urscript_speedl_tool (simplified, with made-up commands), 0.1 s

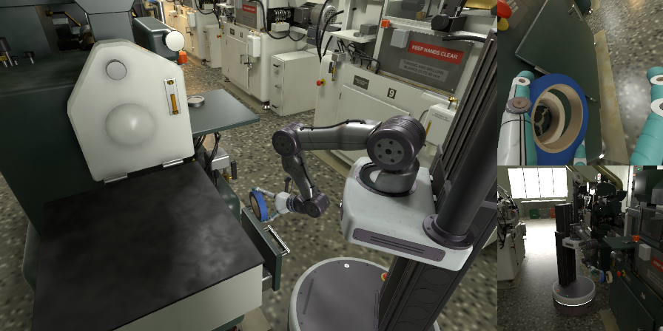R 49 737 836, -69 44 58, 53 85 -1, 119, tips 0 -71 123, 75 44 111, -61 35 121. Camera 1287, -1 57 82, 100 2 0

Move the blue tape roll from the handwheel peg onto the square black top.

speedl(in_tool([0.108, -0.010, -0.075, -0.49, 0.04, -0.61]), a=5)
rq_move(0)
set_thumb([0.000, 0.000, 0.000])
set_index([0.000, 0.000, 0.000])
set_middle([0.000, 0.000, 0.000])
